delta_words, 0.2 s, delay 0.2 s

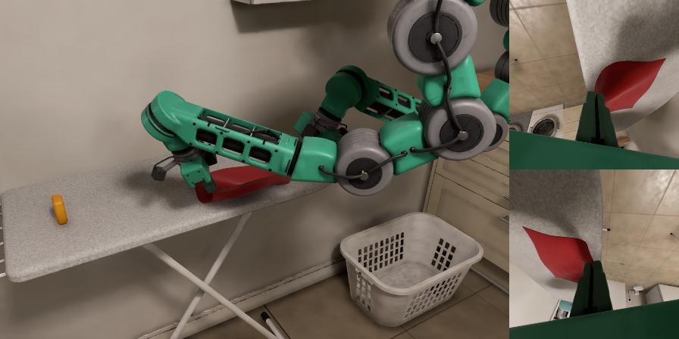R 104 512 960, -45 89 -2, 63 30 -72, 2. L -97 512 859, 29 89 35, -18 -31 93, 2. Base. Camera 1453, 0 47 88, 100 0 0

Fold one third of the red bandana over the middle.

R left 7 up 16 away 13 tipnear 9 cw 7 tipright 1 close 2 L left 7 up 16 away 14 tipnear 6 ccw 7 tipright 6 close 2 B500500500
